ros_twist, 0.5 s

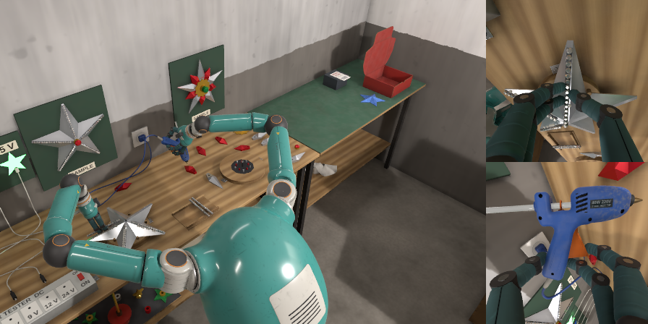R 710 -177 173, 68 27 -68, -73 29 -62, 40, tips 0 -38 146, 12 34 147, -12 4 147. L 556 258 82, -13 -21 -97, 94 -32 -5, 3, tips 0 10 145, 12 -10 146, -12 -10 146. Base. Camera -544 591 1223, 56 -55 -62, -69 -73 2

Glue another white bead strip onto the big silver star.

right_twist: {linear: {x: 0.000, y: 0.000, z: 0.000}, angular: {x: 0.00, y: 0.00, z: 0.00}}
right_gripper: {position: 0.024}
right_thumb: {thumb_x: 0.000, thumb_y: 0.000, thumb_z: 0.000}
right_index: {index_x: 0.000, index_y: 0.000, index_z: 0.000}
right_middle: {middle_x: 0.000, middle_y: 0.000, middle_z: 0.000}
left_twist: {linear: {x: 0.004, y: 0.003, z: -0.031}, angular: {x: 0.00, y: -0.02, z: 0.00}}
left_gripper: {position: 0.000}
left_thumb: {thumb_x: 0.000, thumb_y: 0.000, thumb_z: 0.000}
left_index: {index_x: 0.000, index_y: 0.000, index_z: 0.000}
left_middle: {middle_x: 0.000, middle_y: 0.000, middle_z: 0.000}
cmd_vel: {linear: {x: 0.000, y: 0.000}, angular: {z: 0.000}}
